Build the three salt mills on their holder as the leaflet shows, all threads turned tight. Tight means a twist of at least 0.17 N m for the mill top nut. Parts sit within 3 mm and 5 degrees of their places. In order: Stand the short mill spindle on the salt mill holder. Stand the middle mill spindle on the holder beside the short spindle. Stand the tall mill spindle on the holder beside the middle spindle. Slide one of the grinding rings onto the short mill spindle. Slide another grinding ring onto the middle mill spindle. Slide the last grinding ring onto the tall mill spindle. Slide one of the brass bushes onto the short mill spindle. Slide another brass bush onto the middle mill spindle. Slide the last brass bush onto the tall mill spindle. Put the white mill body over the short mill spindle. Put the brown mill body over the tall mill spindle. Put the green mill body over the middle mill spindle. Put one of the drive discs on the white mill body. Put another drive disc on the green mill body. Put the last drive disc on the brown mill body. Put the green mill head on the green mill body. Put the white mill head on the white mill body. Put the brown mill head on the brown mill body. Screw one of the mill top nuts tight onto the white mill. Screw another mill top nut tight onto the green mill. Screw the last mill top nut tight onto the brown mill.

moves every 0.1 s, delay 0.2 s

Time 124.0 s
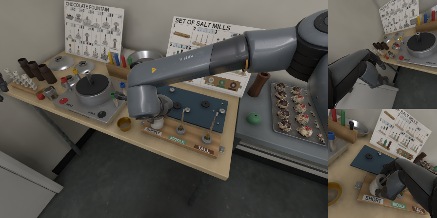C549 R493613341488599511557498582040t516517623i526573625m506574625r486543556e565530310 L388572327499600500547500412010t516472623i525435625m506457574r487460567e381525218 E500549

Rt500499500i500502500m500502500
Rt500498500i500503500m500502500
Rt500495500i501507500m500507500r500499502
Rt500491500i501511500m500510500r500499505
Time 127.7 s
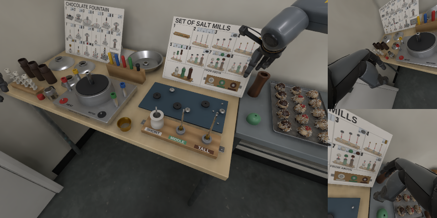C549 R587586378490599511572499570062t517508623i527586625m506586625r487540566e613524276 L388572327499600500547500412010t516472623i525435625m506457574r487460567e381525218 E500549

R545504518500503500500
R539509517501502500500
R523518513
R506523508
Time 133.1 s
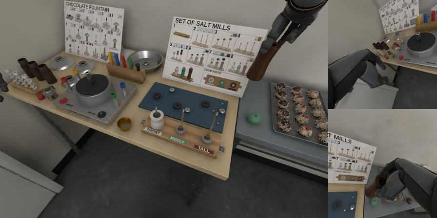C549 R577554359491599513577498564043t517516624i526575625m506575625r486542557e615516265 L388572327499600500547500412010t516472623i525435625m506457574r487460567e380525218 E500549

R460493463499501500500e493489502
R460493463
R461493463
R461493463499501501500
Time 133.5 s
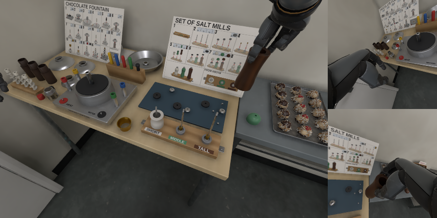C549 R560551343491599513578498563043t517516624i526575625m506575625r486542557e614513264 L388572327499600500547500412010t516472623i525435625m506457574r487460567e380525218 E500549

R463495464
R472503474
R483511485499500500500
R493510493
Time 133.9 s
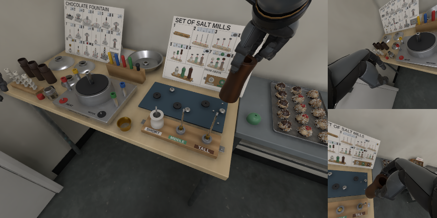C549 R544548327491599514578498562043t517516624i526575625m506575625r486542557e609507268 L388572327499600500547500412010t516472623i525435625m506457574r487460567e380525218 E500549

R498504498
hold
hold
R499509499
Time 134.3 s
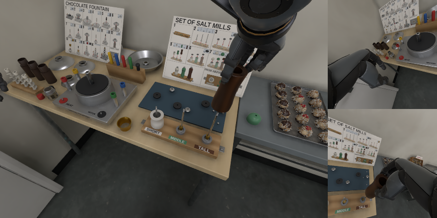C549 R540551323492599513579498562043t517516624i526575625m506575625r486542557e607506270 L388572327499600500547500412010t516472623i525435625m506457574r487460567e381525218 E500549

R498520498
R498530498e499502505
R500537500
R500542500
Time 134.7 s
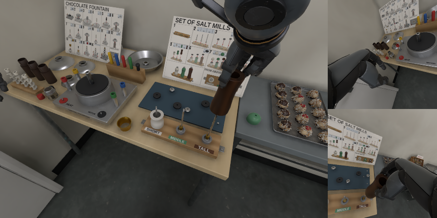C549 R539555322492599513579499562043t517516624i526575625m506575625r486542557e607507271 L388572327499600500547500412010t516472623i525435625m506457574r487460567e381525218 E500549

R500545499
R500546499
R500545499
R500539499e492509515
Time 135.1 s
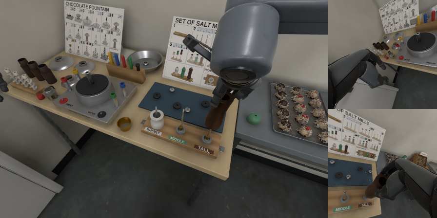C549 R539574322492599513579499562043t517516624i526575625m506575625r486542557e607511276 L388572327499600500547500412010t516472623i525435625m506457574r487460567e380525218 E500549

R500530499
R500516500
hold
hold
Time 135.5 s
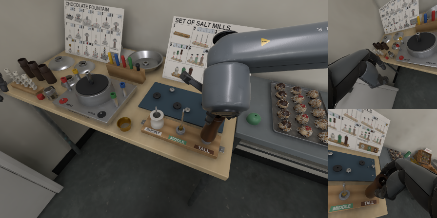C549 R539591322492599513579499562043t517516624i526575625m506575625r486542557e605515282 L388572327499600500547500412010t516472623i525435625m506457574r487460567e380525218 E500549

hold
hold
R500504500501500499500
R499510499
R499513499500500499500
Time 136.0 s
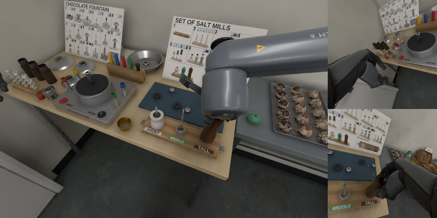C549 R539592322491599513579499562043t517516624i526575625m506575625r486542557e604515283 L388572327499600500547500412010t516472623i525435625m506457574r487460567e380525218 E500549

R500513500
R500509500
R500503499
hold
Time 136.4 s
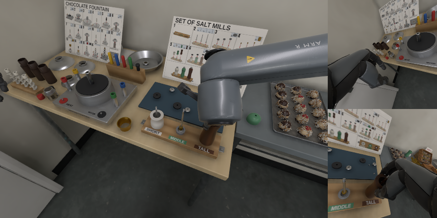C549 R539597322493599513579497562043t517516624i526575625m506575625r486542557e603517286 L388572327499600500547500412010t516472623i525435625m506457574r487460567e381525218 E500549

hold
E499500
E486499
E462498
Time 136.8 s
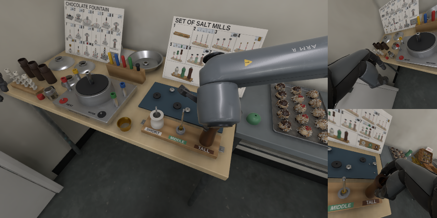C549 R539598322493599513579497562043t517516624i526575625m506575625r486542557e603517286 L388572327499600500547500412010t516472623i525435625m506457574r487460567e381525218 E500549

E431497
E401497
E375496
E355495
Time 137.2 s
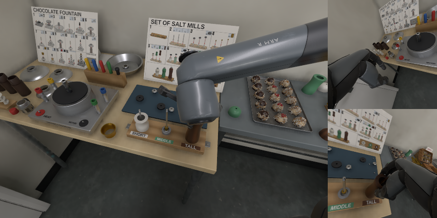C548 R521598327490599512566497575043t517516624i526575625m506575625r486542557e590518304 L372572305499600500563500422010t516472623i525435625m506457574r487460567e385525196 E489548

E344495
E342495
E349495
E365495
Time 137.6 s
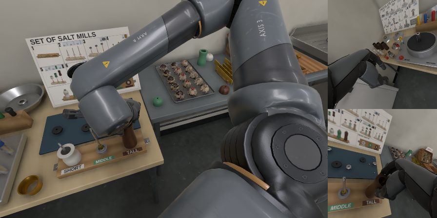C547 R461598321485599504510497600043t517516624i526575625m506575625r486542557e530518342 L352573216499600499596500473010t516472623i525435625m506457574r487460567e426525135 E454547

E389496
E419497
E452499
hold
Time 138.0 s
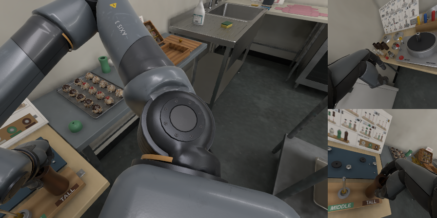C546 R417599285486599495454497589043t517516624i526575625m506575625r486542557e464518341 L384573137500600499595500530010t516472623i525435625m506457574r487460567e489526110 E421546

hold
hold
hold
hold
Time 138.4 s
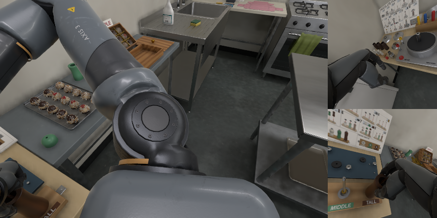C546 R411599275486599494444497583043t517516624i526575625m506575625r486542557e452518335 L395573124500600499591500541010t516472623i525435625m506457574r487460567e504526109 E414546

hold
Rt501513498i500495499m500493498
Rt500504500i500498500m500498500
Rt500499500i500501500m500501500
Rt500499500i500501500m500501500
Rt500498500i500502500m500502500
Rt500498500i500502500m500502500
Rt500495500i501506500m500506500r500499502
Rt500493500i501509500m500509500r500499505
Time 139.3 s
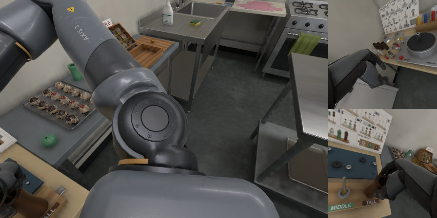C546 R411599275486599494444497583047t516514624i526577625m506577625r486542557e452518335 L396573124500600499591500541010t516472623i525435625m506457574r487460567e504526109 E414546

Rt500495500r500498506
Rm500504500r500499506
Rr500499505
hold
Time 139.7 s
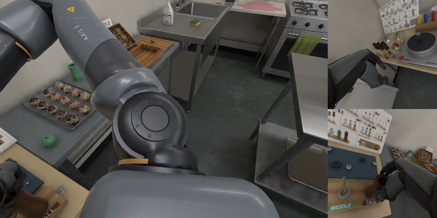C546 R411599275486599494444497583061t516508624i527585625m506585625r487541561e452518335 L396573124500600499591500541010t516472623i525435625m506457574r487460567e504526109 E414546

Rr500500502
hold
R500498500
R500489500
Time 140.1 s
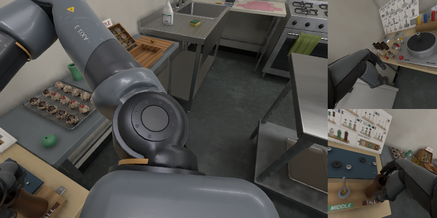C546 R411599275486599494444497583063t516507624i527586625m506586625r487540566e452518335 L396573124500600499591500541010t516472623i525435625m506457574r487460567e504526109 E414546

R500480502
R500476512501498500500
R500478524501496499500
R501483536501495498500
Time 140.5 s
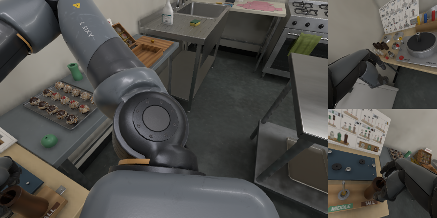C546 R411593275486599494443497582063t516507624i527586625m506586625r487540566e454517337 L396573124500600499591500541010t516472623i525435625m506457574r487460567e504526109 E414546

R500486545501493498500
R500488549502493498500
R501489550502493498500
R500488549503493498500
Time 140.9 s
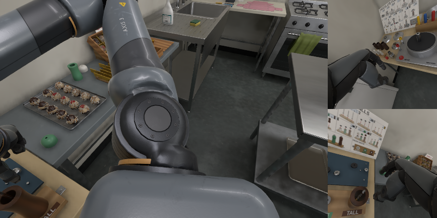C546 R411586292489599494436497577063t516507624i527586625m506586625r487540566e474519348 L396573124500600499591500541010t516472623i525435625m506457574r487460567e504526109 E414546

R500488548503493498500
R500489548502493497500
R500489549502492497500e540517498
R500488549502492498500e535518497
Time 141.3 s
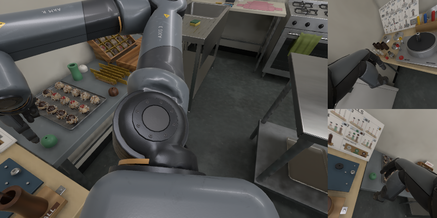C546 R411581313493600497428497570063t516507624i527586625m506586625r487540566e500526353 L395573124500600499591500541010t516472623i525435625m506457574r487460567e504526109 E414546

R500488548502493498500
R501489548502493498500
R500489546502493498500
R500491539502494498500
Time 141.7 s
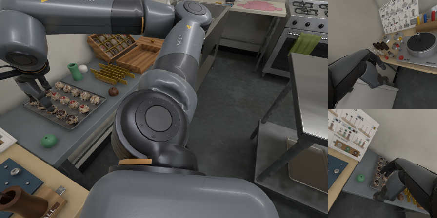C546 R411576334497600499421498561063t516507624i527586625m506586625r487540566e515533352 L395573124500600499591500541010t516472623i525435625m506457574r487460567e504526109 E414546

R500493529502496499500
R500496516501498500500
hold
hold
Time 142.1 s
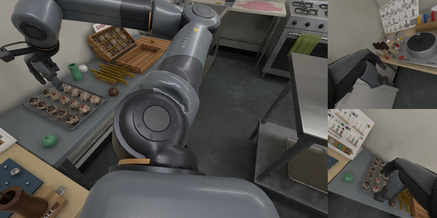C546 R411572350499600501416499555063t516507624i527586625m506586625r487540566e520534350 L396573124500600499591500541010t516472623i525435625m506457574r487460567e504526109 E414546

hold
hold
hold
E506500
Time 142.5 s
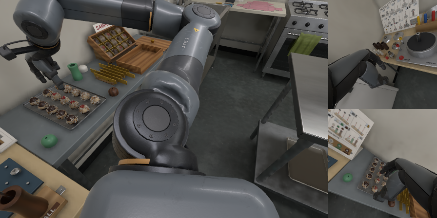C546 R411572350499600501416499554063t516507624i527586625m506586625r487540566e520534350 L396573124500600499591500541010t516472623i525435625m506457574r487460567e504526109 E414546

E525500
E553501
E584503
E613504
E636505
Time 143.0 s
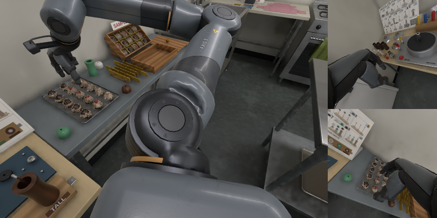C546 R428572361499600501424499565063t516507624i527586625m506586625r487540566e536534347 L382573139500600499596500529010t516472623i525435625m506457574r487460567e488526110 E422546

E652505
E658505
E656505
E644505
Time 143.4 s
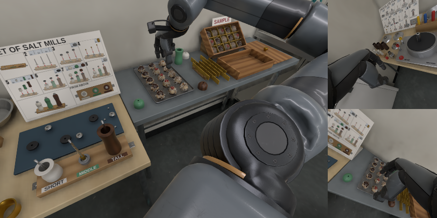C547 R513571379500600501473499596063t516507624i527586625m506586625r487540566e595534307 L352573220499600499596500471010t516472623i525435625m506457574r487460567e423525137 E455547

E624504
E597503
E564502
hold
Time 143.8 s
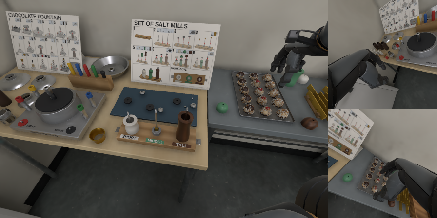C548 R596571345501600501533499594063t516507624i527586625m506586625r487540566e623533239 L373572307499600500561500421010t516472623i525435625m506457574r487460567e384525198 E490548

hold
hold
hold
hold
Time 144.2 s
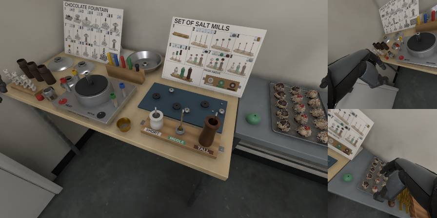C548 R614571328501600501548499588063t516507624i527586625m506586625r487540566e622533219 L388572327499600500548500412010t516472623i525435625m506457574r487460567e381525218 E500549

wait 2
B499500498
B496500491
B492500481
B489500470
R502499497 B485501461
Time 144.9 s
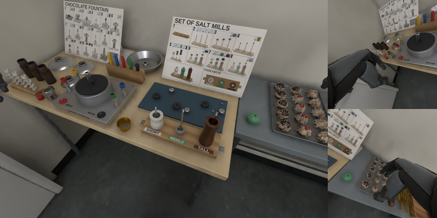C548 R614571327501600501548499588063t516507624i527586625m506586625r487540566e623533218 L388572327499600500547500412010t516472623i525435625m506457574r487460567e381525218 E500549

L501499500 B481501453
L501499500 B477501446
B475501440
R500499498 L501500499 B472502433
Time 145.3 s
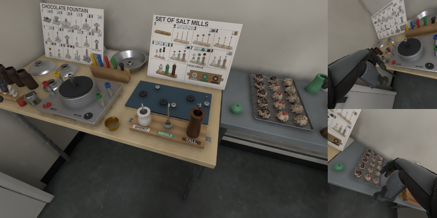C548 R614571327501600501548499588063t516507624i527586625m506586625r487540566e622533218 L388572327499600500547500412010t516472623i525435625m506457574r487460567e380525218 E500549

B470502428
B469502425
R500500499 B468502423
L499500500 B466503420
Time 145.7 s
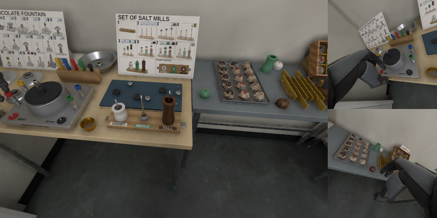C548 R615571327501600501548499588063t516507624i527586625m506586625r487540566e622533218 L388572327499600500547500412010t516472623i525435625m506457574r487460567e380525218 E500549

B466503419
B467503421
B468503424
B469502427
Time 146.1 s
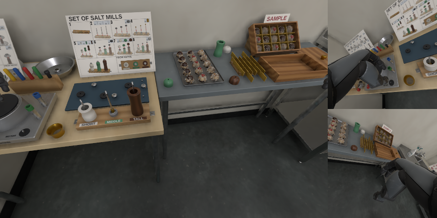C548 R615571327501600501548499588063t516507624i527586625m506586625r487540566e622533218 L388572328499600500547500412010t516472623i525435625m506457574r487460567e380525219 E500549

B471502432
B474502437
B476502442
B479502450
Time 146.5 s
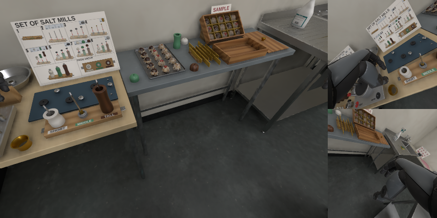C548 R614571327501600501548499588063t516507624i527586625m506586625r487540566e622533218 L388572328499600500547500412010t516472623i525435625m506457574r487460567e380525219 E500549

R499500501 L499500500 B483501459
B486501468
R498500502 B490501476
L499501500 B494501484
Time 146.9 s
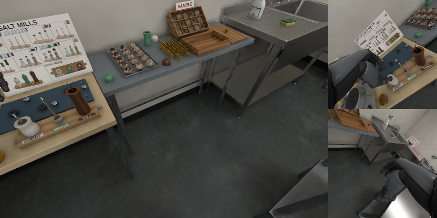C548 R614571327500600501548499588063t516507624i527586625m506586625r487540566e622533219 L388572328499600500547500412010t516472623i525435625m506457574r487460567e380525219 E500549

R499500502 L499501500
B505501495
B514501491
L499501502 B523500483
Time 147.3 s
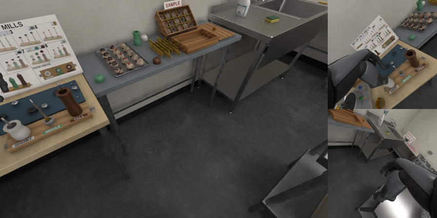C548 R614571327501600501548499588063t516507624i527586625m506586625r487540566e622533219 L388572327499600500547500412010t516472623i525435625m506457574r487460567e380525219 E500549

B532500475
L502501504 B540499469
R502502502 B548499466
B554498463
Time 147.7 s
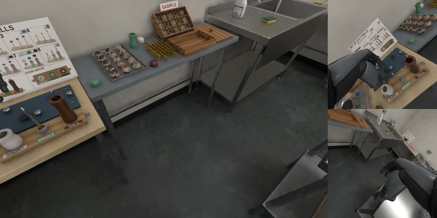C548 R614570328501600501548498588063t516507624i527586625m506586625r487540566e623533219 L388572327499600500547501412010t516472623i525435625m506457574r487460567e381525219 E500549

B559498461
B563497458
B567497457
B569496456
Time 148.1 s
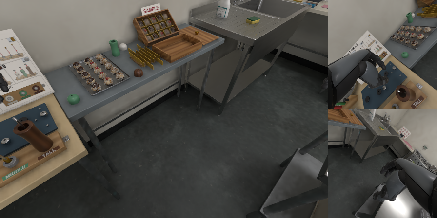C548 R614571327501600501548499588063t516507624i527586625m506586625r487540566e623533219 L388572327499600500547500412010t516472623i525435625m506457574r487460567e381525219 E500549

B570496457
B569496458
R501500499 B567497462
B564497464
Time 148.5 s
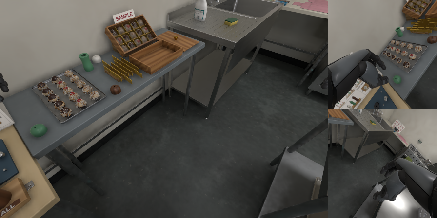C548 R614571327501600501548499588063t516507624i527586625m506586625r487540566e623533218 L388572327499600500547500412010t516472623i525435625m506457574r487460567e381525218 E500549

B560497466
L500499499 B554497469
R500500499 B548498474
B541498480
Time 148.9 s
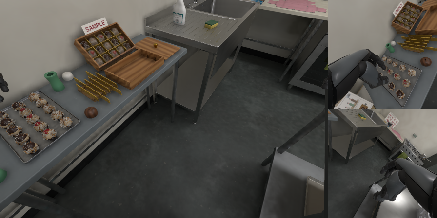C548 R614571327501600501548499588063t516507624i527586625m506586625r487540566e623533218 L388572327499600500547500412010t516472623i525435625m506457574r487460567e381525218 E500549

B532498484
R499498498 L499499497 B524499488
B515499494
hold
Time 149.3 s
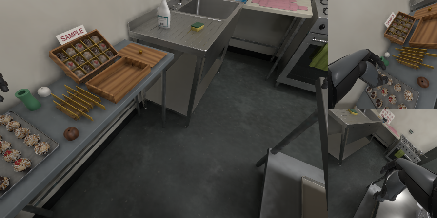C549 R614571327501600501548499588063t516507624i527586625m506586625r487540566e622533218 L388572327499600499547500412010t516472623i525435625m506457574r487460567e380524218 E500549

B500499502
B500499508
B500499515
R500501502 B500499522
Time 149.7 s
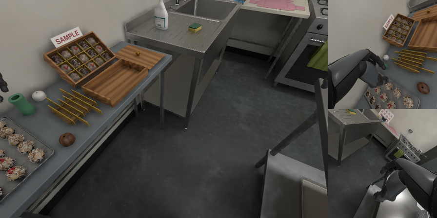C548 R614571327501600501548499588063t516507624i527586625m506586625r487540566e622533218 L388572327499600500547500412010t516472623i525435625m506457574r487460567e380525218 E500549

R499501502 L499501501 B500499529
R499500501 B500499535
B500499541
B500499547
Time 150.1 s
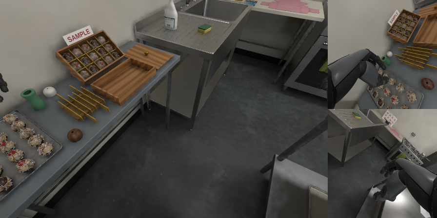C548 R614571327501600501548499588063t516507624i527586625m506586625r487540566e622533218 L388572327499600500547500412010t516472623i525435625m506457574r487460567e380525218 E500549

B500499552
R499500501 L499500500 B500499558
L499500499 B500499562
R499499500500499500500 L499500499500499500500 B500499567
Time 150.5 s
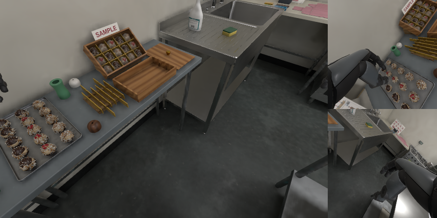C548 R614571328501600501548499588063t516507624i527586625m506586625r487540566e622533219 L388572327499600500547500412010t516472623i525435625m506457574r487460567e380525218 E500549

B501499570
B501499574
L500500500 B501499578
B500499581
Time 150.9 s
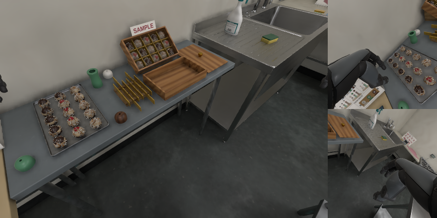C548 R614571328501600501548499588063t516507624i527586625m506586625r487540566e623533219 L387572327499600500548500412010t516472623i525435625m506457574r487460567e381525218 E500549

B500499583
B501499584
B501499584
B501499585
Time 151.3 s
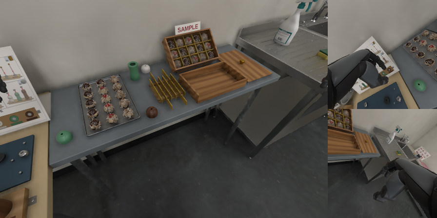C548 R614571328501600501548499588063t516507624i527586625m506586625r487540566e622533219 L387572327499600500548500412010t516472623i525435625m506457574r487460567e381525218 E500549

B501499585
B501498585
B501498584
B501498582
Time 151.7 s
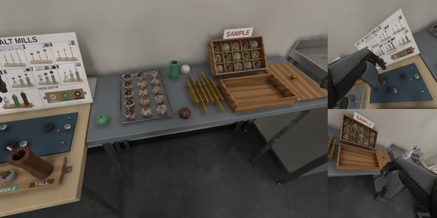C548 R614571328501600501548499588063t516507624i527586625m506586625r487540566e622533219 L387572327499600500548500412010t516472623i525435625m506457574r487460567e381525218 E500549

B501498579
B501498577
B501498574
B502498570
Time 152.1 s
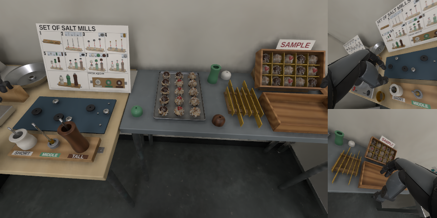C548 R614571328501600501548499588063t516507624i527586625m506586625r487540566e623533219 L387572327499600500548500412010t516472623i525435625m506457574r487460567e381525218 E500549

B502498566
B501498562
B500498557
B501498551
